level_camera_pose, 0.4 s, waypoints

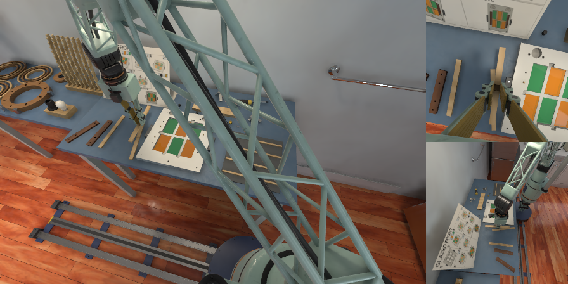R -366 647 576, 1 100 1, 98 -1 -18, 17. Base. Camera 1582, 0 82 57, 100 0 0
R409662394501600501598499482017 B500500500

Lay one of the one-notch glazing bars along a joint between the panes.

R440662385508600498597492477010
